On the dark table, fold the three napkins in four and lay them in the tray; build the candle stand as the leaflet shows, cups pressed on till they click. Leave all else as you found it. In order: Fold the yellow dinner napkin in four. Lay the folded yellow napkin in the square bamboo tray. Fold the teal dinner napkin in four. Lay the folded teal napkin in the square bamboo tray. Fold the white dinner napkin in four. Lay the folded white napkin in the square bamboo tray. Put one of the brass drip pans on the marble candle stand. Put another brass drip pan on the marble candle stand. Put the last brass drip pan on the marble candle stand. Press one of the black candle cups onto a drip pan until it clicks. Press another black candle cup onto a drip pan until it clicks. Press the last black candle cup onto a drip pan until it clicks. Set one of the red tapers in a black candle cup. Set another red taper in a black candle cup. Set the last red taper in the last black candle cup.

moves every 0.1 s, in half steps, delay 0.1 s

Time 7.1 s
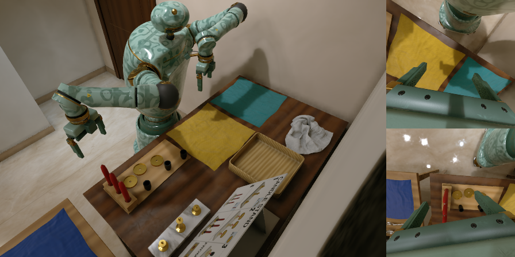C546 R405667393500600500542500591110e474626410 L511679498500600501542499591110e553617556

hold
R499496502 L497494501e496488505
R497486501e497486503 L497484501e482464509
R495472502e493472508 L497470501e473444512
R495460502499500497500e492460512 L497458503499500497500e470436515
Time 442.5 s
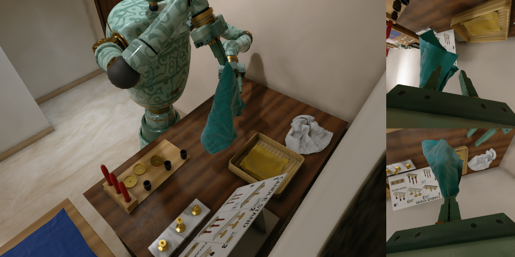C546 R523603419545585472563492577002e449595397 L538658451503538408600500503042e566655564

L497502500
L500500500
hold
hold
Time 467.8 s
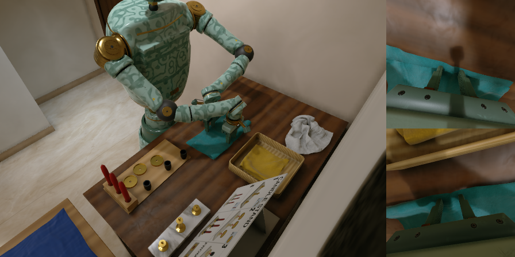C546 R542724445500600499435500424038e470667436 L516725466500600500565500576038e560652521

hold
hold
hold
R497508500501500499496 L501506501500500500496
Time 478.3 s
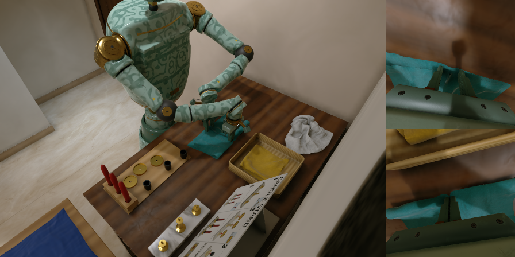C546 R542724445501600500435500424002e470667436 L515725466505600495565501576033e560653521

hold
L500508500501500499496
hold
L501508501500500500495
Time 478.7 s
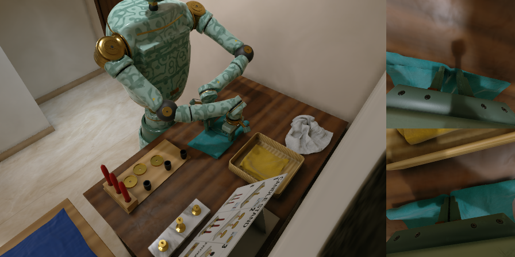C546 R542724445501600500435500424002e470667435 L515725466505600495565500576029e560653521

hold
hold
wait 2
L503508500501500499496
hold
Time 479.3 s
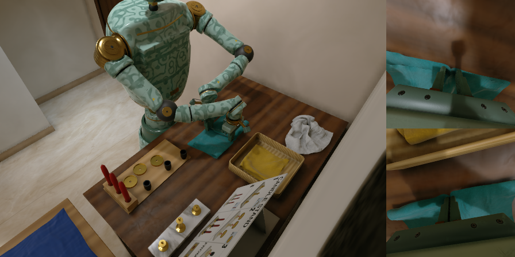C546 R542724445501600500435500424002e470667435 L515725466505600495565501576024e560653521

hold
hold
L501508501500500500495
hold
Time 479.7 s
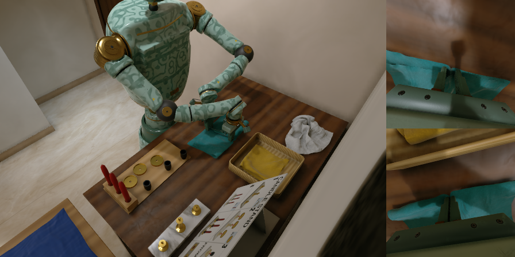C546 R542724445501600500435500424002e470667436 L515725466505600495565501576016e560653521

hold
hold
L503508503501498499496
hold
L501508501500500500500
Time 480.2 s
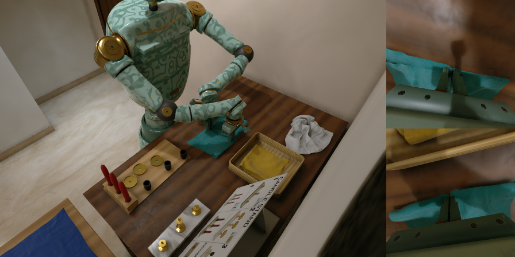C546 R542724445501600500435500424002e470667435 L515725466505600495565501576012e560653521

hold
L501508501500500500497
L501508501501500499505
L504508502501500499509
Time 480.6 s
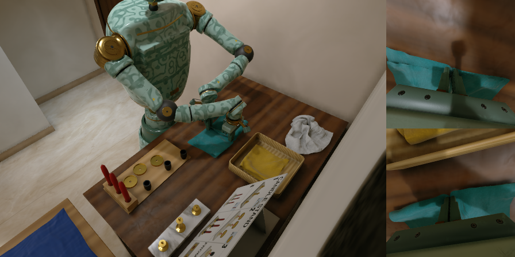C546 R542724445501600500435500424002e470667435 L515725466504600495565501576009e560653521

hold
L503508503500500500495
hold
hold
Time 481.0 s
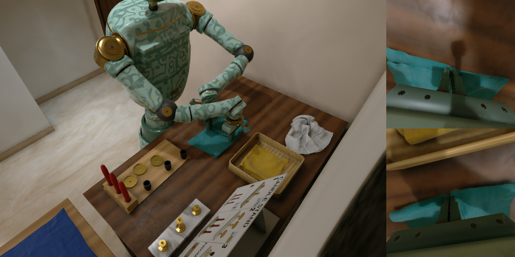C546 R542724445501600500435500424002e470667435 L515725466504600495565501576006e560653521

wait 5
R499502499 L503500500
R499494499501502501500 L503492500501502499500
R499480499 L500478500
R497466500 L499466501501500501500
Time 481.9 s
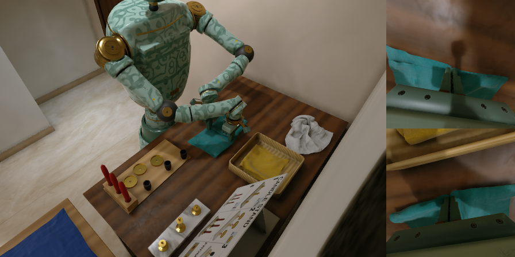C546 R542724445500600500435500424002e470667435 L515724466505600495565500576002e560652521

R499460501 L499462501
R500460500 L500460500503500503500
R500462500 L500460500
R500460500 L500460500
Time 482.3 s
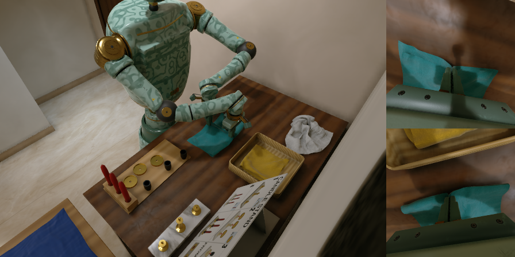C546 R542716445500600500434500425002e470665433 L515717466504600496565500576002e562647520

R499462499 L497462500501500501500
R499466499 L497466500503500503500
R500474500 L500474500
R499484501 L500484500
